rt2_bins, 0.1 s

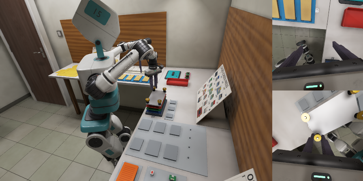R 414 90 927, 1 0 -100, -89 -45 -1, 28. L 411 310 980, 0 0 -100, 97 -22 0, 122. Base. Camera 226 -939 1516, 4 86 -50, 99 -10 -9

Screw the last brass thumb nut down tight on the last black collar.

0 128 128 128 128 128 128 171 128 128 128 128 128 128 13 128 128 128
